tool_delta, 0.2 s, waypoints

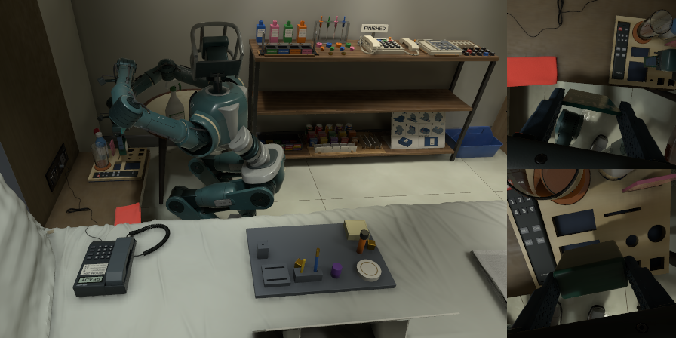R -611 1010 1581, -1 100 0, -16 -1 99, 70. L -512 738 1374, -25 97 -1, 1 1 100, 59. Base. Camera 1547, 2 59 81, 100 -4 0

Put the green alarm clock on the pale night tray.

R526489533500501503496 L500500500500500500497 B500500500
